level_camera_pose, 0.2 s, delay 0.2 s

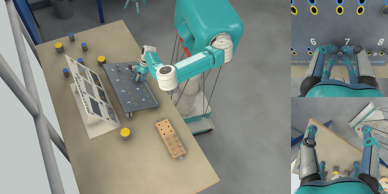R -64 1088 1428, 0 100 0, 26 0 -97, 126, tips 0 -73 123, 72 0 123, 0 72 123, -72 0 123. L -45 1224 924, -31 94 -15, -90 -24 36, 18, tips 0 16 123, 15 0 123, 0 -15 123, -15 0 123. Base. Camera 1303, 0 84 54, 100 0 0
R484772607500600500526500403126t500500500i500500500m500500500r500500500 L489806481469594485410476536018t500500500i500500500m500500500r500500500 B500500500

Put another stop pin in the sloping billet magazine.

L491802481469594486410476536022i502500500m500498500r499500500
